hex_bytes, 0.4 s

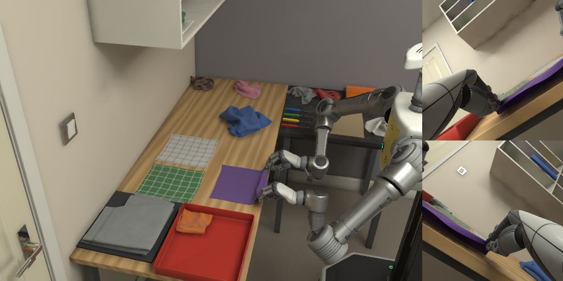R 271 1157 1632, -77 61 19, -59 -79 15, 0, tips 18 46 135, 24 57 137, 6 53 136, -11 52 131. L 216 1157 1410, -77 61 19, 59 79 -15, 0, tips 18 -45 134, 25 -52 135, 7 -53 136, -11 -51 132. Base. Camera 1195, 0 53 85, 100 0 0

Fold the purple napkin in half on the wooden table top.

7FC947820A447F37FFFFF8008008008008008008008008008008008007F86C18215B880A800FFF800800800800800800800800800800800800800800800
